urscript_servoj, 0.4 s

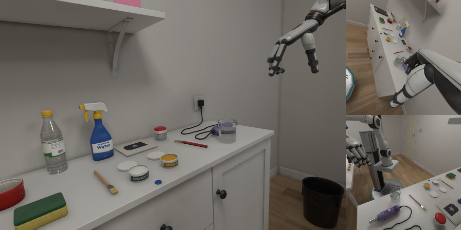R joints 94 14 79 2 110 -130, 159 -515 1090, 0 0 -100, 100 0 0, 119, tips 21 -15 175, 25 148 177, 6 101 166, -17 108 170, -39 127 154. Torso joints 408. Camera 555 318 1095, 11 -98 -19, -99 -10 -7
servoj([1.6348, 0.2474, 1.3702, 0.0269, 1.9131, -2.2656])
rq_move(33)
set_thumb([0.021, -0.015, 0.175])
set_index([0.025, 0.148, 0.177])
set_middle([0.006, 0.101, 0.166])
set_ring([-0.017, 0.108, 0.170])
set_little([-0.039, 0.127, 0.154])
set_torso([0.408])

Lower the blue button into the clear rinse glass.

rq_move(73)
set_index([0.022, 0.148, 0.176])
set_middle([0.009, 0.061, 0.109])
set_ring([-0.015, 0.057, 0.095])
set_little([-0.031, 0.056, 0.088])
